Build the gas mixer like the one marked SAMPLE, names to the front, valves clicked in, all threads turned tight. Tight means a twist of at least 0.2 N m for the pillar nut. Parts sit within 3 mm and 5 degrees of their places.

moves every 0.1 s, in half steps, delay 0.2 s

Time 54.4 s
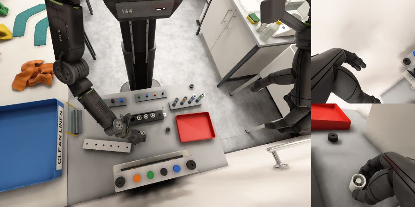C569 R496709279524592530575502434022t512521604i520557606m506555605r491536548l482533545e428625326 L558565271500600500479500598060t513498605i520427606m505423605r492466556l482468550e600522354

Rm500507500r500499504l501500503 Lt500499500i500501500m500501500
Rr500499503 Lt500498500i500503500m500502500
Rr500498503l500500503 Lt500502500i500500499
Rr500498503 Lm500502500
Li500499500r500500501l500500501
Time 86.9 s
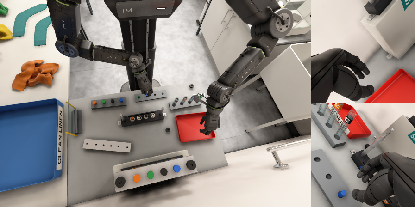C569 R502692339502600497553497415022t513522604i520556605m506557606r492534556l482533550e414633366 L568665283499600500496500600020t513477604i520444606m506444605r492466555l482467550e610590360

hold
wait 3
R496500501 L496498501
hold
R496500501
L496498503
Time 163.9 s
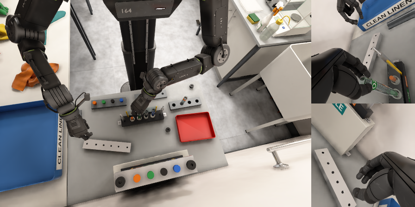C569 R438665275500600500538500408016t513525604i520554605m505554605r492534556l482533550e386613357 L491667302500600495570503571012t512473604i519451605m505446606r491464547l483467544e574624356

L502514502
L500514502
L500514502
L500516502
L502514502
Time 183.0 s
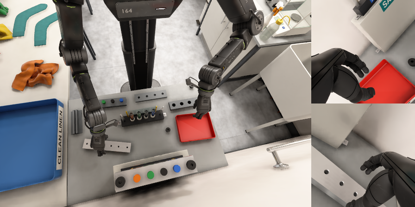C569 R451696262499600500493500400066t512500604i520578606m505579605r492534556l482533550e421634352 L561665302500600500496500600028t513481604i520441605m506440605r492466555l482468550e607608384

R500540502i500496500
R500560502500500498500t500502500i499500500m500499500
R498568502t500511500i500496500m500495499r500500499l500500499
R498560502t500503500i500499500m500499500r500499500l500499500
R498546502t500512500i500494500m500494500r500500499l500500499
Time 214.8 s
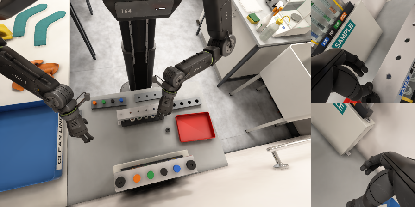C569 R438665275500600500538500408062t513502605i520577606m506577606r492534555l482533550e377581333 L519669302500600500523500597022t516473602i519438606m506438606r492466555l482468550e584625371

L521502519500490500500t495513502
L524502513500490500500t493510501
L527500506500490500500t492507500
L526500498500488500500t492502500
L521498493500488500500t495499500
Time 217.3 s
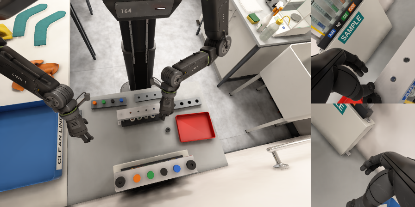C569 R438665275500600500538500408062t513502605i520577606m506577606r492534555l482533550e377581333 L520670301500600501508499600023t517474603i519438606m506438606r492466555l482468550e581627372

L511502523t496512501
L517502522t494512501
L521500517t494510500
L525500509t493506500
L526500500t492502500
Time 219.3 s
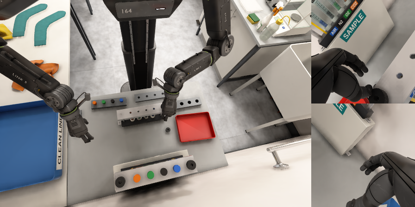C569 R438665275500600500538500408062t513502605i520577606m506577606r492534555l482533550e377581333 L523670300500600501508499600024t512475603i519438606m506438606r492466555l482468550e583626372

L497500505t504510502
L493500507t503512502
L487502508t502513502
L485502510t502514501
L486502514t501516501
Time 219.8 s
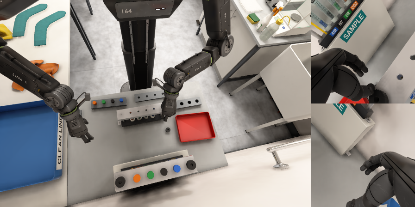C569 R438665275500600500538500408062t513502605i520577606m506577606r492534555l482533550e377581333 L523669299500600501508499600025t515476604i519438606m506438606r492466555l482468550e583626372

L486502518t501517501
L489502520t499518501
L493502521t497518501
L499502522t495517501
L503502522t493513500
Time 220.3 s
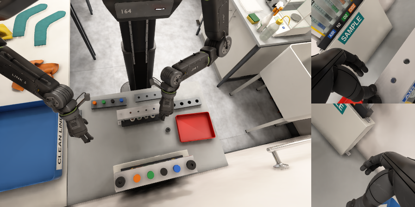C569 R438666275500600500538500408062t513502605i520577606m506577606r492534555l482533550e377581333 L520669301500600501508499600030t519480604i519438606m506438606r492466555l482468550e581627372

L507502519t492507500
L506500515t493500500
L508498513t498491500
L510498513t501488500
L514500510t502487499
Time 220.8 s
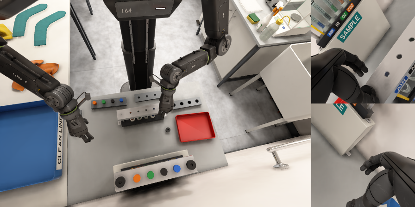C569 R439665275500600500538500408062t513502605i520577606m506577606r492534555l482533550e377581333 L520670304500600501508499600046t511496605i519438606m506438606r492466555l482468550e582628374

L515500508t501488499
L517500504t500489499
L518498499t498489499
L517498494
L517498492t496489498
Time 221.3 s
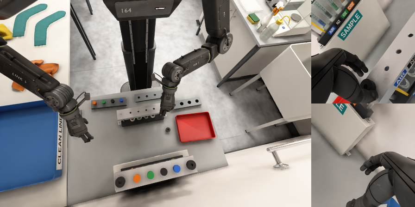C569 R438665275500600500538500408062t513502605i520577606m506577606r492534555l482533550e377581333 L522670306500600501508499600037t515487605i519438606m506438606r492466555l482468550e584627376

L514498488498500500500
L512498484t496487498
L510498482t498486498
L504498483
L498498484t503489498
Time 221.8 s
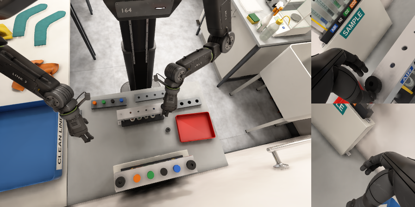C569 R438665275500600500538500408062t513502605i520577606m506577606r492534555l482533550e377581332 L525670305500600500508499600036t510487604i519438606m506438606r492466555l482468550e585626376

L494498487t505492499
L490498487t506496499
L488498490t506498500
L487498492t506501501
L485498496t506504501
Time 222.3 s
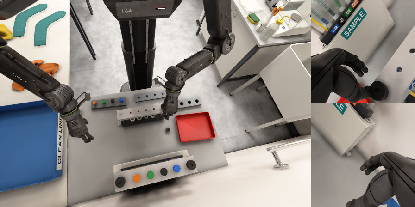C569 R439665275500600500538500408062t513502605i520577606m506577606r492534555l482533550e377581333 L525670302500600500508500600025t509475603i519438606m506438606r492466555l482468550e585626374

L484500500t506506501
L482500503t506507501
L483500506t505509502
L483500510t504510502
L486500516t503512502
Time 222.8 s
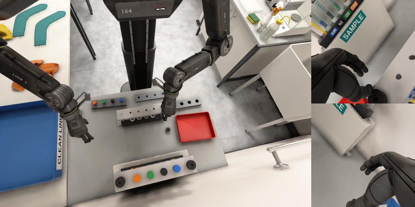C569 R438665275500600500538500408062t513502605i520577606m506577606r492534555l482533550e377581333 L522670300500600500508500600025t513475603i519438606m506438606r492466555l482468550e583627373

L488502518t502513502
L493502519t500514502
L499502520t498514501e505498503
L503502520t495512501
L507502519t494510500
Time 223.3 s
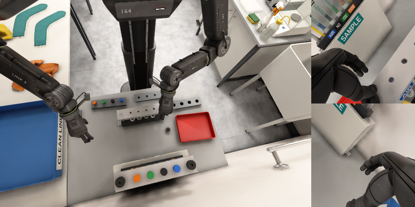C569 R438665275500600500538500408062t513502605i520577606m506577606r492534555l482533550e377581333 L519669301500600500508500600030t519480604i519438606m506438606r492466555l482468550e581628373

L508500517t492508500
L510498517t493502499
L512500512t494499499
L514500510t496496499
L515500506t498495500
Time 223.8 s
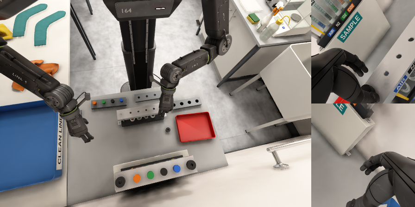C569 R438665275500600500538500408062t513502605i520577606m506577606r492534555l482533550e377581333 L520670305500600500508500600042t514493605i519438606m506438606r492466555l482468550e582627375

L515498504t499494500
L516498500t499493500
L518498497t500493500
L517500494t499492499
L515500490t499491499
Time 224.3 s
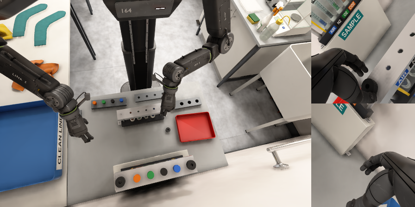C569 R438665275500600500538500408062t513502605i520577606m506577606r492534555l482533550e377581333 L522670306500600500508500600039t512489605i519438606m506438606r492466555l482468550e585626376

L512500486t498490499
L510498484t498489499
L506498483t497487498
L501500482t497484498
L495500482t501485498
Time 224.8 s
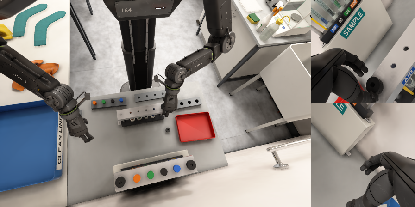C569 R438665275500600500538500408062t513502605i520577606m506577606r492534555l482533550e377581332 L525670305500600501508499600041t513491605i519438606m506438606r492466555l482468550e586626376

L492498485
L486498490t504495500
L485498494t505499500
L486500498t505503501
L486500500t504506501
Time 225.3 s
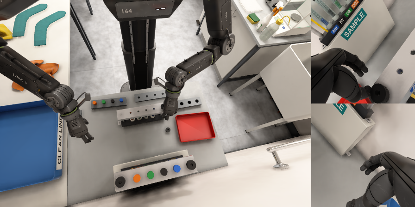C569 R439665275500600500538500408062t513502605i520577606m506577606r492534555l482533550e377581333 L524670301500600500508500600024t509474603i519438606m506438606r492466555l482468550e585626373

L486500502t505508502
L485500506t505509502
L484500512t506510502
L484500516t506512502
L489500520t504513502
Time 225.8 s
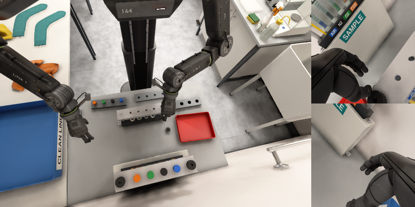C569 R439665275500600500538500408062t513502605i520577606m506577606r492534555l482533550e377581333 L522670300500600500508500600025t511475603i519438606m506438606r492466555l482468550e582627372

L493502521t503515502
L499502522t501516502
L503502520t497513501
L507500519t495510500
L508500515t495504499
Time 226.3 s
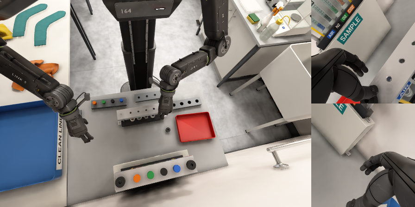C569 R438665275500600500538500408062t513502605i520577606m506577606r492534555l482533550e377581333 L519670302500600500508500600033t519484605i519438606m506438606r492466555l482468550e581628373

L510500515t495500499
L512500512t497494500
L514500510t499492500
L515498506t499492500
L516498502t499493500
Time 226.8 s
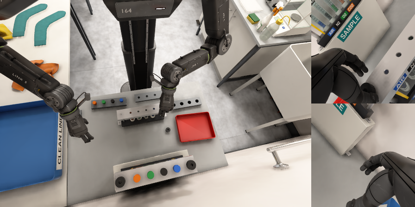C569 R438665275500600500538500408062t513502605i520577606m506577606r492534555l482533550e377581333 L521670305500600500508500600041t513491605i519438606m506438606r492466555l482468550e583627376

L518498497t497493499
L520500495t496493499
L519500491t494492499
L518500487t491491499
L516500484t489490498
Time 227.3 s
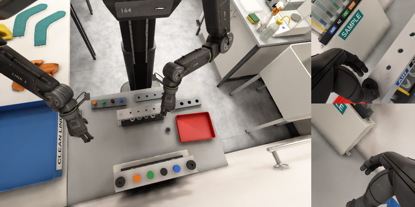C569 R438665275500600500538500408062t513502605i520577606m506577606r492534555l482533550e377581333 L523670306500600500508500600037t518487605i519438606m506438606r492466555l482468550e585627377

L502500502500500500500t487488498
Lt486485497
Lt485483497
Lt487485497
Lt487485497
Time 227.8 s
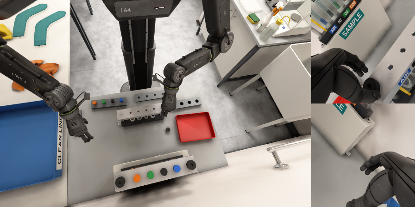C569 R438665275500600500538500408062t513502605i520577606m506577606r492534555l482533550e377581332 L523670306500600501507499600038t517488605i519438606m506438606r492466555l482468550e585627377

Lt487485496
L510498499t487484496
L515498506
L518500512498502498500
L510504515t494486496
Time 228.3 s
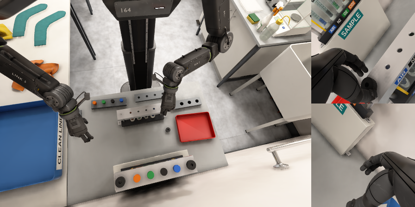C569 R438665275500600500538500408062t513502605i520577606m506577606r492534555l482533550e377581332 L522670307499600501507499600035t514485605i519438606m506438606r492466555l482468550e584627377

L498506514t501495499
L492504513t508508503
Lt509512504
Lt509511503
hold
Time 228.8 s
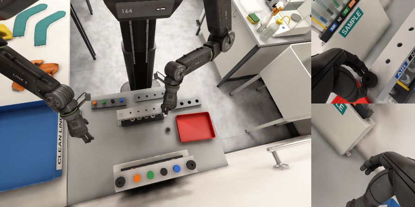C569 R439665275500600500538500408062t513502605i520577606m506577606r492534555l482533550e377581332 L524671308500600500508500600023t504473602i519438606m506438606r492466555l482468550e586626379

hold
L500498502498498500500t500497500i501502500m499502500
L496496503t500493500i501505500m499506500
Li500506500
Lt500494500i500506500m500506500
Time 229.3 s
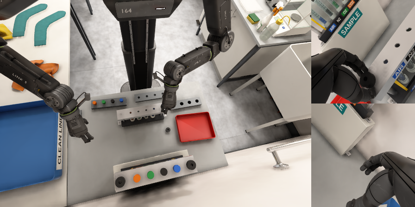C569 R438665275500600500538500408062t513502605i520577606m506577606r492534555l482533550e377581333 L524671309500600500508500600032t513483605i520438606m506438606r492466555l482468550e585627379

Lt500500499i500506500m500506500
Li500501500m500506500
L500500502t501493499i499503499m500502499
L501500504500502500500t502485497i499506498m500504497r500500498l501499498
L501500504500514500500t503478494i499509497m500507496
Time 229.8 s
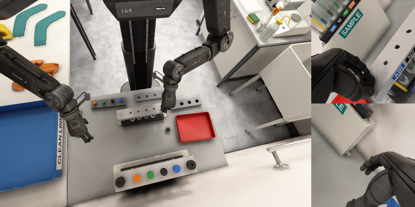C569 R438665275500600500538500408062t513502605i520577606m506577606r492534555l482533550e377581333 L523670309500600499507501600022t512479604i520445606m505446606r492466555l482468550e585627379

L500498502500530500500t503479493i499509497m500508496r500500498l501500498
L500498502500542500500i498510497r500500498l500500498
L500498502500548500500m500509497r500500498l500500498
L500498502500550500500t501481494i499511497r500500498l500500498
L498498502500550500500m500508497r500500498l500500498
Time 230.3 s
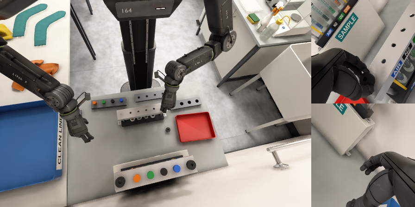C569 R439665275500600500538500408062t513502605i520577606m506577606r492534555l482533550e377581333 L523670309500600499520501598018t513476604i520444605m505446605r492466553l482467548e588625378

L498498502500550502500
L498498502500550502500t497481493m500506497r500500498l500499498
L498498502500552500500
L499498504500552500500
L497498505500552500500t495481493r500499498l500499499e526458456
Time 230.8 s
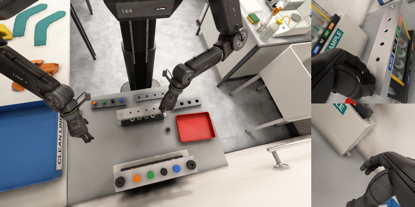C569 R439665275500600500538500408062t513502605i520577606m506577606r492534555l482533550e377581333 L523670308500600499551500586018t516476605i520444606m505447605r492466550l482467545e595618374

L499498504500550500500
L499498504500550500500t493482494i499513496l500499499
L499498504500548500500
L499498504500536500500
Lt491483494r500499499
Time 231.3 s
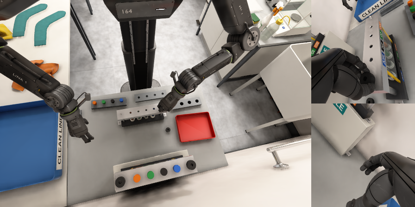C569 R439665275500600500538500408062t513502605i520577606m506577606r492534555l482533550e377581333 L523671308500600499578500563017t517475604i521444606m504448605r492465547l482465543e600610366

L497498505500510500500
hold
hold
Lt490482493
R490498501 L497496505t494491497i499506498m501503499
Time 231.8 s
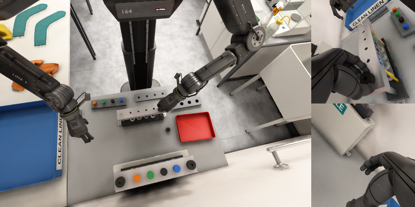C569 R439665275500600500538500408062t513502605i520577606m506577606r492534555l482533550e377581333 L523671308500600499586500551017t517475604i521444606m504448605r492464547l482465543e601607363

R471498496 L497494505t501500500i500501500m500501500
R444498490 L497492505t500501500i500499500m500499500
R419498485 L497490507t500501500i500499500m500498500
R405498483 L499480506500500500500t499501500i500498500m500497500
R404498481 L501466504500498500500t499502500i500497500m500498500
R417498482 L508466489500492500500t498508500i499492500m501491500r500500502l500502502
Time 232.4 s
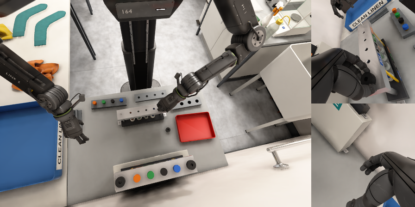C569 R432665273500600500538500408062t513502605i520577606m506577606r492534555l482533550e375578335 L523670308500600499587500550021t518478605i522442606m503446605r492464547l482465543e601607362

R437498485 L521480465500486500500t497508500i499494500m501490500r500501503l500501502
R456498490 L534508441500478500500t497506500m501493500r500502506l501502505
L543538421500474500500t497502500m501498500r500500504l500500503
L545566417500470500500i499500500r500500503l500500502
L543586421500470500500r500500502l500500501
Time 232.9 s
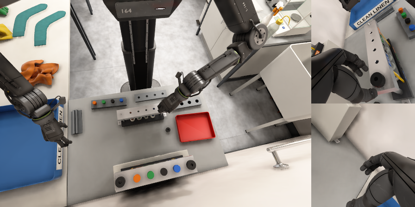C569 R416665270500600500538500408062t513502605i520577606m506577606r492534555l482533550e373574338 L525666304500600499583500555037t515485605i521435606m504435605r492465550l482466545e602606362

L537598434500470500500r500501503l501501503
L529604449498472500500
L522602467498474500500
L514594482498476498500
L509580493498480498500
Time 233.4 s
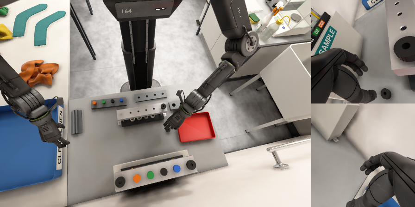C569 R415665269500600500538500408062t513502605i520577606m506577606r492534555l482533550e373574338 L533682289500600501571500571038t513486605i520435606m505436605r492466555l482467550e595611358

L504564497
L502544500498492500500
hold
hold
hold
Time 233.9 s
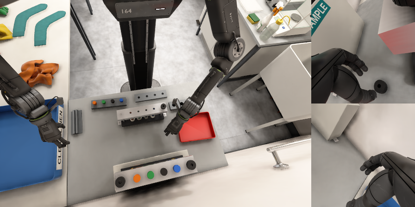C569 R415665269500600500538500408062t513502605i520577606m506577606r492534555l482533550e373574338 L535697286500600500561500579038t513486605i520435606m505436605r492466555l482467550e587618358

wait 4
R503498504
hold
hold
hold
L503514504t500498500i500503500m500501500
L501530506t500493499i500505499m500504499r500500499l500500499
L501546506t500498500i500502500m500501500r499500500l500499500
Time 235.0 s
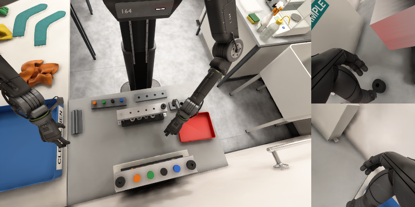C569 R415665269500600500538500408062t513502605i520577606m506577606r492534555l482533550e373574338 L535699286500600499561501579038t513486605i520435606m505436605r492466555l482467550e586619358

L501550506t500494499i500504499m500504499r500500499l500500499
L501544504t500501500i500501500m500501500r500500501l500500501
L503534504500500498500i501500500
L500520502i500499500
Li500499500
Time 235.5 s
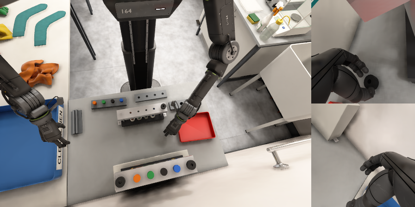C569 R415665269500600500538500408062t513502605i520577606m506577606r492534555l482533550e373574338 L535707287500600500561500579028t513480604i520440605m505439605r492466555l482467550e582621357

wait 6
L501498504
hold
hold
hold
L500500502t500498500i500502500m500502500
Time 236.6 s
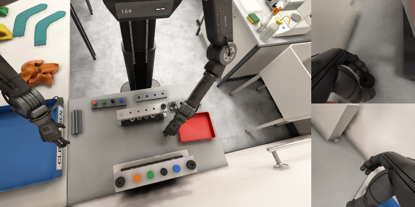C569 R415665269500600500538500408062t513502605i520577606m506577606r492534555l482533550e373574338 L535709287501600500561500579031t513482604i520439605m505439605r492466556l482467551e580621356

Lt500496500i500505500m500504500
Lt500496500m500504500
Lt500496500i500505500m500504500
Lt500496500i500505500m500504500
Lt500501500i500501500m500504500
Lt500498500i500501500m500501500l500500499
Lt501492498i499503499m500502499r500500498
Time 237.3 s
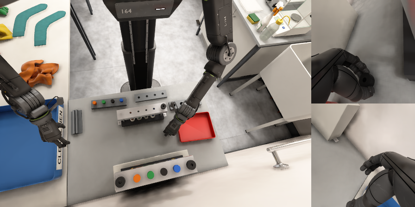C569 R415665269500600500538500408062t513502605i520577606m506577606r492534555l482533550e373574338 L534710287501600500561500579022t513479604i520445606m505444605r492466556l482467551e580621356

Lt501486496i499506498m500503498l501500498
Lt501490498i499505499r500500497l501500498
L500494502t500491498i499506498m500505498l501500498
L501478504r500500498l501500498
L499456504500498502500t501490498r500500498l500500498
